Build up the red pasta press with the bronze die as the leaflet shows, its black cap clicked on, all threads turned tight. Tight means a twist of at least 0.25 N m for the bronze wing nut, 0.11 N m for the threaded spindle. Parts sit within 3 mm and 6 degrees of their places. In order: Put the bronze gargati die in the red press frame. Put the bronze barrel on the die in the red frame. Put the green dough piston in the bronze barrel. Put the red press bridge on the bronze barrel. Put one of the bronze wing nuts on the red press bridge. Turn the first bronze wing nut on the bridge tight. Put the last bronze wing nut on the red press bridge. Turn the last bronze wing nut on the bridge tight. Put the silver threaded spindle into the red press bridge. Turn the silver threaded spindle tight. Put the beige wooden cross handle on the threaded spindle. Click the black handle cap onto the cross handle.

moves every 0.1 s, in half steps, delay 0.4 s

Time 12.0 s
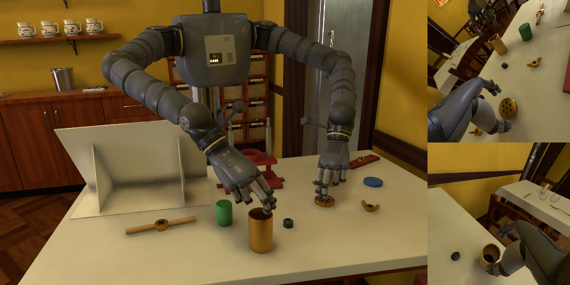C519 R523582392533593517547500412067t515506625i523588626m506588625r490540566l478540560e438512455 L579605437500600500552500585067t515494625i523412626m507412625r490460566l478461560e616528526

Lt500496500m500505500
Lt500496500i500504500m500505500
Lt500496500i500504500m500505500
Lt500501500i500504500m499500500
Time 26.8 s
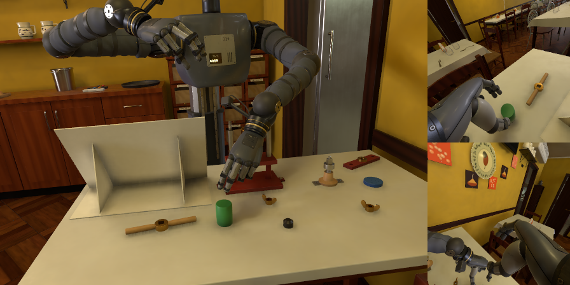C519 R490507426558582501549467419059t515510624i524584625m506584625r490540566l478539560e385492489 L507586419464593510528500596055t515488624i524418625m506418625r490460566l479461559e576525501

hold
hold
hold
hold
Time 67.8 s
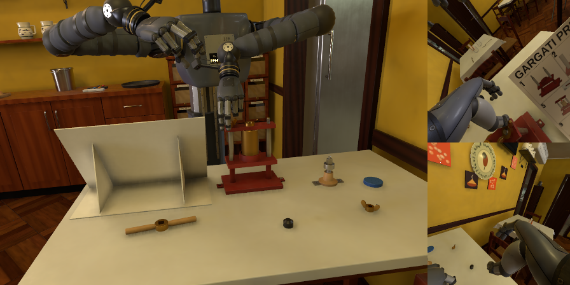C519 R491507426558581501549466419059t515510624i524584625m506584625r490540566l478539560e385491489 L509557460500600499508501600045t516482625i524422625m506421626r490460566l478461560e589489499

L496502516
L498502517t502507500
L498502517t502508500
L499502518t502510501
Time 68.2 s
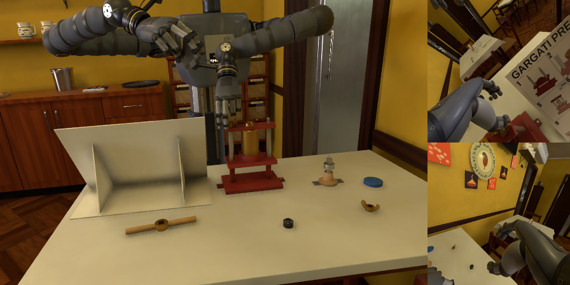C519 R491507426558581501549466419059t515510624i524584625m506584625r490540566l478539560e385491489 L508557462500600499508501600046t516482624i524422625m506421626r490460566l478461560e588489499

L501502520t501512501
L504502520t501514501
L504502520t501517501
L505502521t500519501
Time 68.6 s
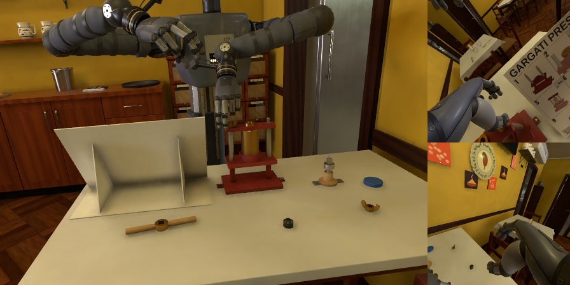C519 R491507426558581501549466419059t515510624i524584625m506584625r490540566l478539560e385491489 L508557464500600499507501600043t516479623i524422625m506421626r490460566l478461560e588489499

L507502522t500521501
L509502522t499524501
L511502524t497527501e507494504
L514504523t495529500
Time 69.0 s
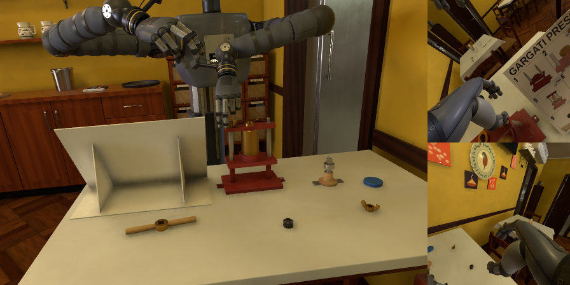C519 R490507426558581501549467419059t515510624i524584625m506584625r490540566l478539560e385491489 L508557465500600499507501600039t517476623i524422625m506421626r490460566l478461560e589489499

L514504523t493532500
L517504523t491535499
L503498506500500500500t489537498
L500498506t486540497
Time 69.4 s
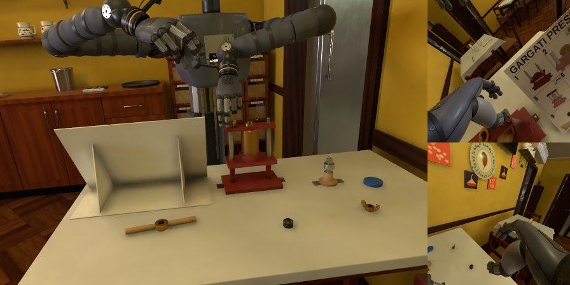C519 R490508425558581501549467419059t515510624i524584625m506584625r490540566l478539560e385491489 L510557466500600499507501600037t521473623i524422625m506421626r490460566l478461560e591488500

L503500514500502500500t487535496
Lt488532496
Lt487528497
Lt487526497
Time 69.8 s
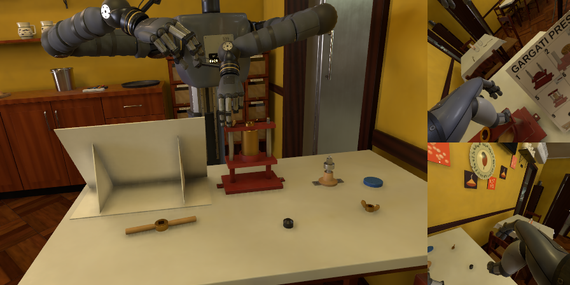C519 R490508425558581501548467419059t515510624i524584625m506584625r490540566l478539560e385491489 L510556465499600498506502600044t521480624i524422625m506421626r490460566l478461560e590488500

Lt487523497
Lt487520497
Lt487519497
Lt487517497
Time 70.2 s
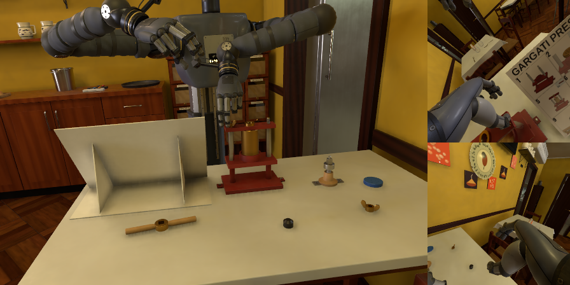C519 R490508425558581501548467419059t515510624i524584625m506584625r490540566l478539560e385491489 L509556465499600497506503600045t519481625i524422625m506421626r490460566l478461560e590488500

Lt487516498
hold
Lt486517499
L507498498
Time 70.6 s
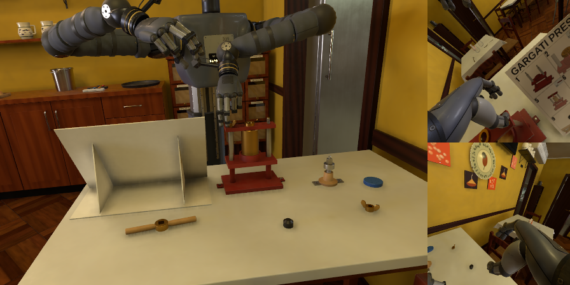C519 R490508426558581501548466419059t515510624i524584625m506584625r490540566l478539560e385491489 L509556466499600498506502600042t518478623i524422625m506421626r490460566l478461560e590488500

L505492480
L506480473
L508468480t493513499i500501500m500501500
L527470479500502500500t506494503i500505500m500506500
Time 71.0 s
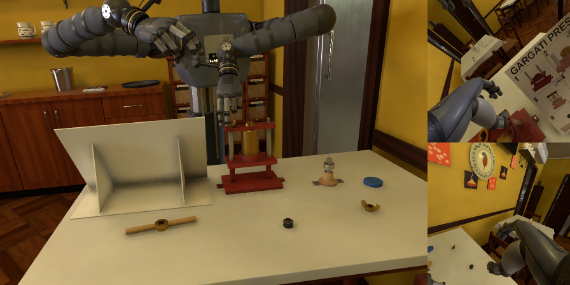C519 R490507426558581501549466419059t515510624i524584625m506584625r490540566l478539560e385491489 L509556466499600498506502600041t518478621i524422625m506421626r490460566l478461560e590488500

L555480472500504497500t509490504e544482524
L581490465500506497500t509490503i500505500m500506500e562482535
R501500501 L595496462500508497500t505494501i500503500
L599502463500508497500t502493500
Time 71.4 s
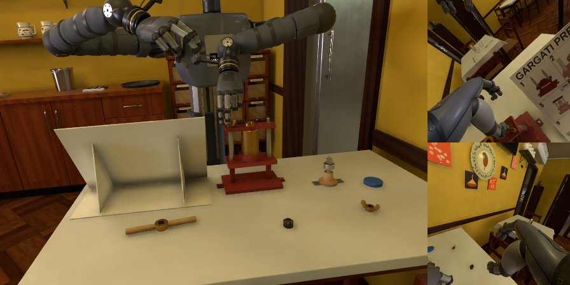C519 R491507426558581501549466419059t515510624i524584625m506584625r490540566l478539560e385491489 L511552461499600498507502600059t505496621i524422625m506422626r490460566l478461560e592486501

L599504463501508496500t501499500i500503500m500502500
R500500500 L597510462500508494500t501489498i499507499m500506498r500500498l501500498
L597514462498508496500t500498500i500501500m500500499r499500500l501500500e546504539
L596520463498508496500t501488498i499503499m500503498r500500499l500500499
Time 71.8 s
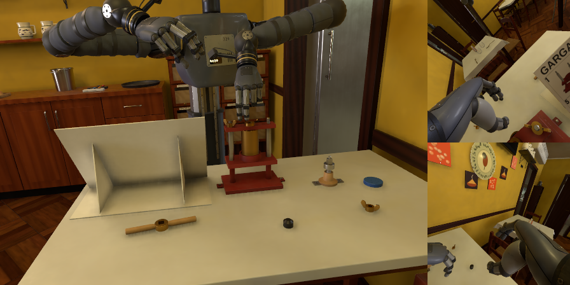C519 R490507426558581501549466419059t515510624i524584625m506584625r490540566l478539560e385491489 L526550454501600499511501599042t514485625i524428625m506428626r490460566l478461560e602484507

L595524465500510494500t500501501i500496501m500496501r500500501l500500501
L592532465500510494500
L590536463498510496500
L589544465498510496500
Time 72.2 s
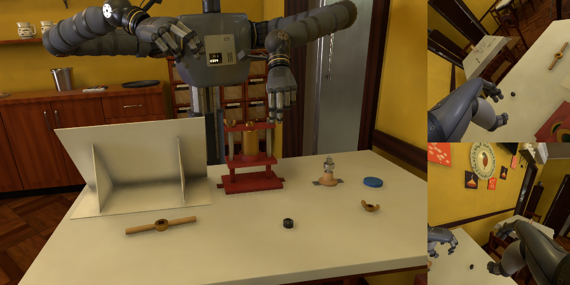C519 R490507426558581501549466419059t515510624i524584625m506584625r490540566l478539560e385491489 L547552446505600498517501598029t515477624i523433625m506432624r490460565l479461559e614485516

L588548466500508494500e507520507
L584552468500508494500
L582552470498510496500
L581558471498510496500
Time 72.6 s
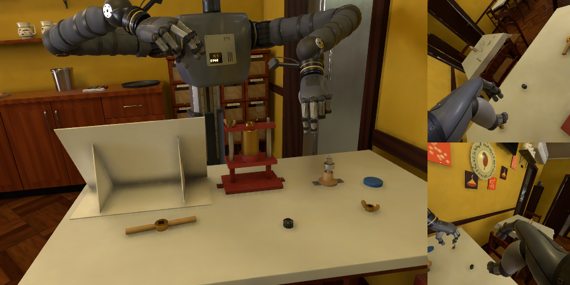C519 R491507426558581501549466419059t515510624i524584625m506584625r490540566l478539560e385491489 L570560436508600498526500597034t515477625i523429626m506429625r490460566l479461560e621491523

L579562470498508496500
L571570473498508496500
L561578477498508496500
L542580484498506496500
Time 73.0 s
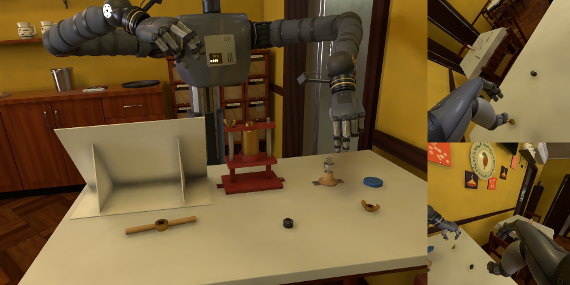C519 R490507426558581501549466419059t515510624i524584625m506584625r490540566l478539560e385491489 L589571429511599497532499595034t515478625i523429626m506429625r490460566l479461560e621498523

L522574493498506496500
L507560498
L500542500e484522494
L500522500
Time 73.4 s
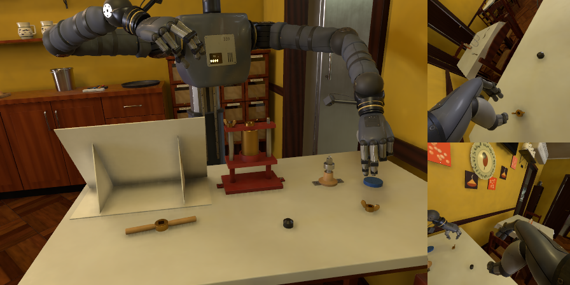C519 R491507426558581501549466419059t515510624i524584625m506584625r490540566l478539560e385491489 L604587424514599496538499593034t515478625i523429626m506429625r490460566l479461560e617512520

L500508500
hold
hold
hold
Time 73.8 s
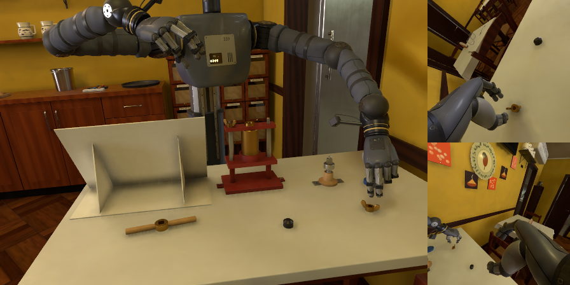C519 R491507426558581501549466419059t515510624i524584625m506584625r490540566l478539560e385491489 L606598423515599495540499592034t515478625i523429626m506429625r490460566l479461560e614518519

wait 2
L497516503
L496534507497500500500
L496546507
L500548506499502501500t500494500i500506500m500504500
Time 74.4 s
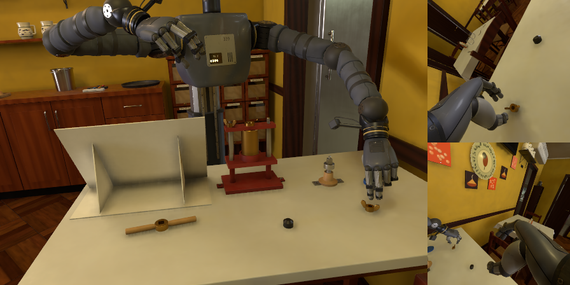C519 R491507426558581501549466419059t515510624i524584625m506584625r490540566l478539560e385491489 L606599423515599495540499592034t515478625i523429626m506429625r490460566l479461560e614519519

L500538503i500507500m500505500
L500526500t500494500i500507500
L500512500t500495500i500507500m500505500
Lt500495500i500507500m500505500
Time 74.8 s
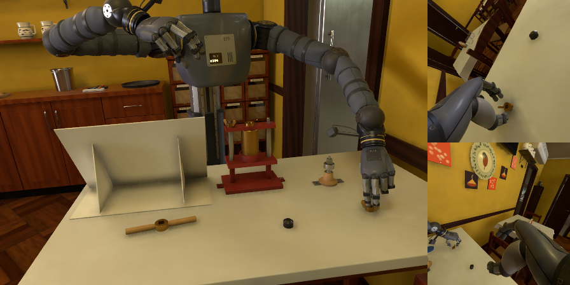C519 R491507426558581501549466419059t515510624i524584625m506584625r490540566l478539560e385491489 L605608424514599494540500592032t515477625i523430626m506429625r490460566l479461560e611525519

Lt500495500i500507500m500505500
L501504501t500500499i500502499m500505500
Lt500500499m500505500
Lm500505500
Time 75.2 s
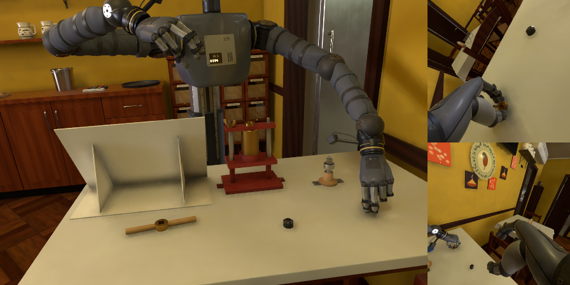C519 R490507426558581501549466419059t515510624i524584625m506584625r490540566l478539560e385491489 L605611424514599493540501591018t515470625i524438626m506436625r490460566l479461560e609528519

Lt501486497i499509498m500503498r500500499l500500499
Lt502475492i498514496m500507495r500500497l501500497
L500500503t503467487i497518494m500511493
L497482503t504470487m500513493r500500497
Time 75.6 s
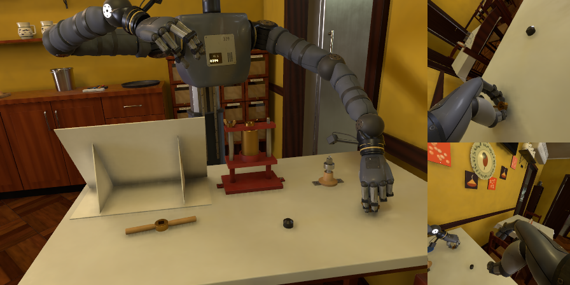C519 R490507426558581501549466419059t515510624i524584625m506584625r490540566l478539560e385491489 L605611424514599493540501591016t515471624i524440626m506441626r490460566l479461560e609528519

L492458506500498500500t504471488i496517493m499513494r500500497l501500497
L477432517500496500500e546422509
L459420533500494500500r500500497e549402509
L450416543500490500500t505471488r500500497l500500498e543406518
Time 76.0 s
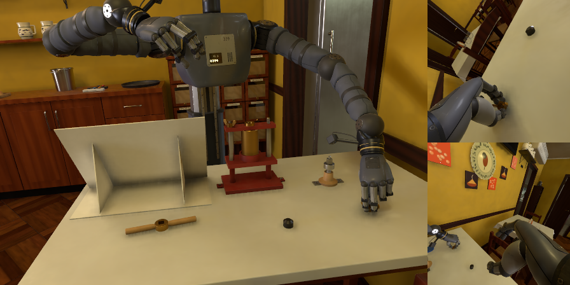C519 R491507426558581501549466419059t515510624i524584625m506584625r490540566l478539560e385491489 L605610424514599493541500591012t514467624i525442626m507440625r490460563l479461557e610527519

L444418546500490500500e536428525
L444418546501490501500
L444420546501488501500r500499498l500499499
L441420546501488501500
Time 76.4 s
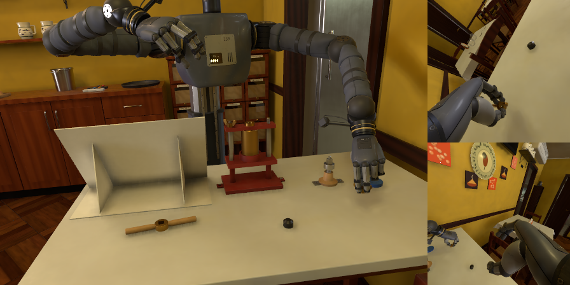C519 R491507426558581501549466419059t515510624i524584625m506584625r490540566l478539560e385491489 L597594430515599494536501593011t514467624i524442626m505440625r490460559l479461554e620508522

L438424549500488500500
L437428551501488499500i497517493r499499499l500499499
L436430552503488500500e502464504
Re500498500 L430436555501488501500e494464495
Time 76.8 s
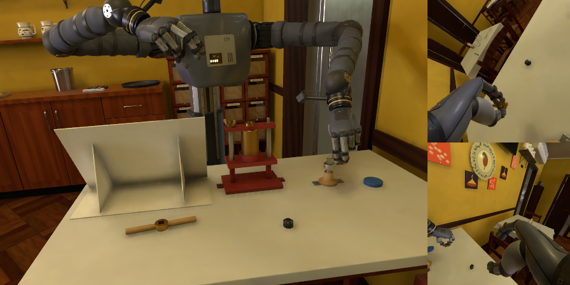C519 R491507426558581501549466419059t515510624i524584625m506584625r490540566l478539560e385492489 L585577441515599495528501596011t514467624i524441626m505441625r491459557l479460552e626499529

L428444558503488500500r500498499l500499499
L425448559501490499500
L423458563501490499500
L423462563500490500500e472478466
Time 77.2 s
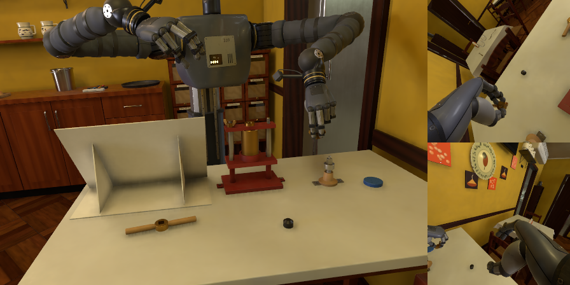C519 R491507426558581501549467419059t515510624i524584625m506584625r490540566l478539560e385492489 L571562453515599496519501598011t515467624i525442626m505440625r490458556l478459551e627492530

L428468558501492501500e464476462
L440480548503494500500
L455496537503496500500
L474512522500498500500
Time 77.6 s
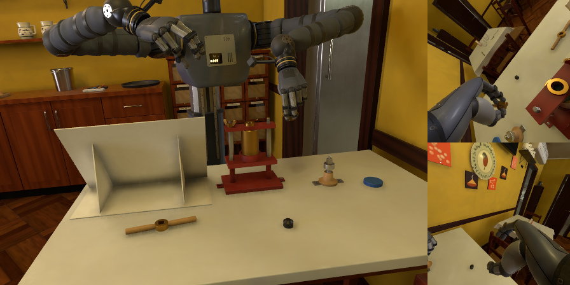C519 R491507426558581501549466419059t515510624i524584625m506584625r490540566l478539560e385491489 L555553467516599497511501599011t515467624i525442626m505440625r490457556l478458551e623487525

L491520510
L497516503
hold
hold
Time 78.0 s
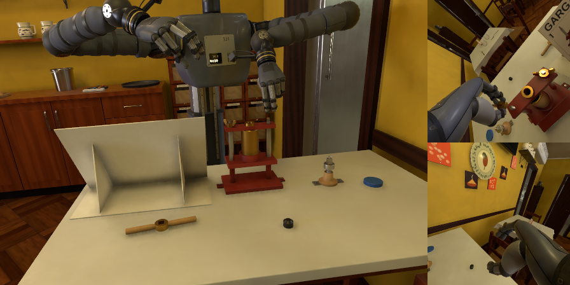C519 R490507426558581501549466419059t515510624i524584625m506584625r490540566l478539560e385491489 L545551475516599498507501600011t515467624i525442626m505440625r490457556l478458551e617486518

hold
Lt506471488i495517493
hold
hold
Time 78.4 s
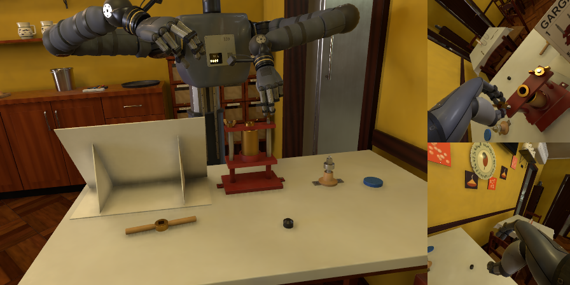C519 R491507426558581501549466419059t515510624i524584625m506584625r490540566l478539560e385491489 L544553475516599498507501600011t515467624i525442626m505440625r490457556l478458551e616488518

L501500501499500501500
L500500503494500503500
L500504503493500502500
L501508501
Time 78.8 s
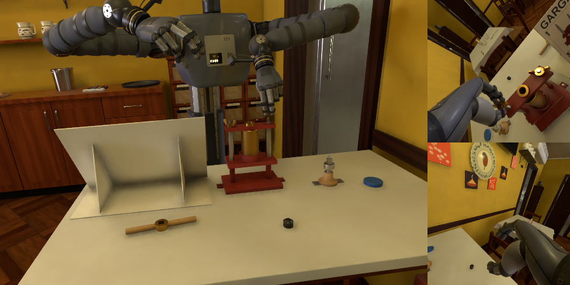C519 R491507426558581501549466419059t515510624i524584625m506584625r490540566l478539560e385491489 L544553475516599498508501600011t516467624i523441626m505441625r490457556l478458551e616488518

L500510500
L500510500
L499510501
L499514501
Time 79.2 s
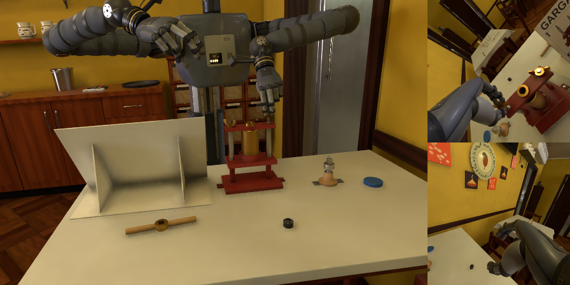C519 R491507426558581501549466419059t515510624i524584625m506584625r490540566l478539560e385491489 L544554475515599495507504600011t516467624i523441626m505441625r490457556l478458551e617489518

L500518500t503471488
L501520501
L500522503
hold
